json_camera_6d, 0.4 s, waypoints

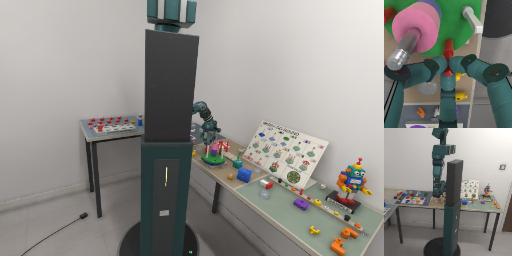R 97 95 1217, -10 94 34, -99 -8 -9, 3, tips 0 -10 152, 8 5 152, -9 5 152. Base. Camera 1391, 9 -94 -32
{"arm": {"position": [0.097, 0.095, 1.217], "rotation": [0.056, 0.345, -0.937, -0.993, -0.076, -0.088], "gripper": 0.003, "thumb": [0.000, -0.010, 0.152], "index": [0.008, 0.005, 0.152], "middle": [-0.009, 0.005, 0.152]}, "base": [0.000, 0.000, 0.000]}

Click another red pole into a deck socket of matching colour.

{"arm": {"position": [0.097, 0.096, 1.217], "rotation": [0.057, 0.345, -0.937, -0.993, -0.075, -0.088], "gripper": 0.002, "thumb": [0.000, -0.011, 0.152], "index": [0.009, 0.005, 0.152], "middle": [-0.009, 0.005, 0.152]}, "base": [0.000, 0.000, 0.000]}
